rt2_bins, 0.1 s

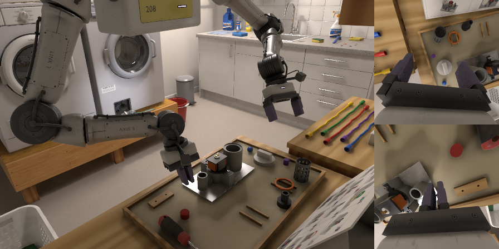R 283 -137 81, 30 4 -95, -29 -95 -14, 8. L 388 230 192, 54 -25 -80, -42 -91 0, 94. Base. Camera 761 -579 570, -65 62 -43, 70 71 -4

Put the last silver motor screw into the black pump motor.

0 125 139 131 128 104 141 255 128 128 128 128 128 128 0 128 128 128
